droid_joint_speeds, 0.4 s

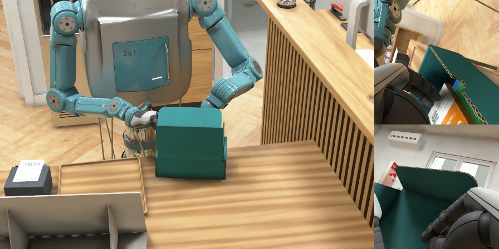R joints 2 12 -38 114 -37 -18 61, 454 17 942, 62 55 -56, 63 7 77, 0, tips 12 47 121, 24 49 125, 3 54 125. L joints 27 31 -34 109 67 -72 -78, 422 91 866, 40 -16 -90, 34 94 -2, 59, tips 14 -11 124, 20 -84 125, 4 -85 126. Torso joints 329. Base. Camera 1937 -327 1913, -83 22 -52, 27 96 -1

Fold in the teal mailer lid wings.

[-0.02, -0.19, 0.08, -0.11, -0.13, 0.01, -0.02, 0.99, 0.000, 0.000, 0.000, 0.000, 0.000, 0.000, 0.000, 0.000, 0.000, 0.00, 0.00, 0.00, 0.00, 0.00, 0.00, 0.00, 0.38, 0.000, 0.000, 0.000, 0.000, 0.000, 0.000, 0.000, 0.000, 0.000, 0.000, 0.000, 0.000, 0.000]
